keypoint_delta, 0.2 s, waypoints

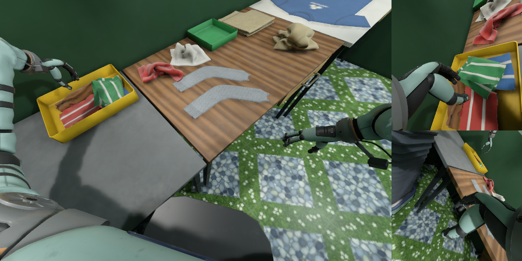R 314 444 187, 1 100 -1, -92 1 38, 61, tips 13 3 105, 18 77 106, 4 77 105. L -492 356 434, 1 100 -2, -1 -2 -100, 36, tips 12 -15 104, 18 -64 105, 3 -64 105. Base. Head 14 49. Camera 1286, -4 86 50, 100 5 0

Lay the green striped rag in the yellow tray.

R500500500504499498496499501t500500500i500499500m500500500 L506510529504500496495500505t500500500m500500500 B500500500 E499500
